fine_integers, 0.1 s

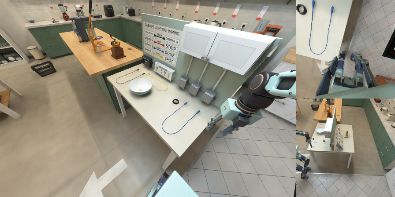R 370 130 215, 0 1 -100, 47 -88 -1, 60. Base. Head 48 47. Camera -28 195 670, 46 51 -73, 74 -67 0
36952,12953,21458,-30370,-7645,-79,6038,0,0,0,8374,8213

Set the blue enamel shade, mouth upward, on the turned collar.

37029,12878,21434,-30352,-7639,-65,6038,-1325,1568,32,8355,8215
